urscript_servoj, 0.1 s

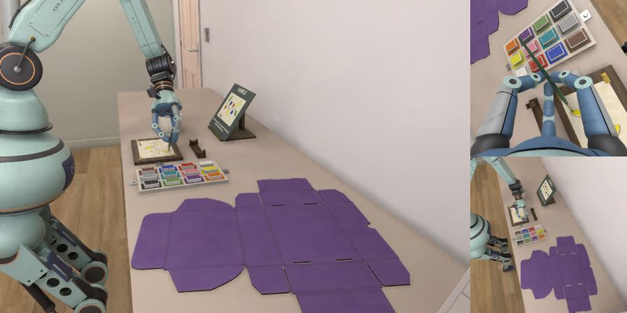R joints -14 28 125 -58 50 -54, 365 -63 84, 0 -65 -76, -48 67 -57, 10, tips 0 -13 146, 10 6 145, -12 7 147. Torso joints 278. Base. Camera 237 -1127 418, 28 89 -35, 96 -30 0
servoj([-0.2495, 0.4845, 2.1746, -1.0174, 0.8721, -0.9409])
rq_move(238)
set_thumb([0.000, -0.013, 0.146])
set_index([0.010, 0.006, 0.145])
set_middle([-0.012, 0.007, 0.147])
set_torso([0.278])
set_base([0.000, 0.000, 0.0000])

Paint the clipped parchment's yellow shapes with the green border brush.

servoj([-0.2663, 0.4816, 2.1842, -1.0108, 0.8753, -0.9287])
rq_move(255)
set_thumb([0.000, -0.012, 0.146])
set_index([0.006, 0.003, 0.143])
set_middle([-0.009, 0.007, 0.146])
